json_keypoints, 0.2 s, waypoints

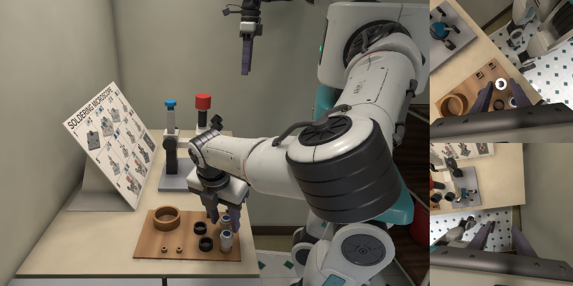R 389 -259 318, 0 1 -100, 8 -100 -1, 58. L 303 257 45, -8 -33 -94, -98 21 0, 48. Base. Camera 164 805 535, 27 -86 -43, -95 -32 3
{"right": {"points": [389.5, -260.1, 438.3, 386.3, -220.8, 318.5, 392.3, -298.1, 318.0]}, "left": {"points": [312.5, 296.8, 158.2, 270.2, 264.0, 45.5, 336.5, 249.6, 45.3]}, "base": [0.0, 0.0, 0.000]}

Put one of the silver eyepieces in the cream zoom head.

{"left": {"points": [311.8, 297.6, 157.9, 289.7, 259.8, 45.3, 316.9, 253.9, 45.4]}}
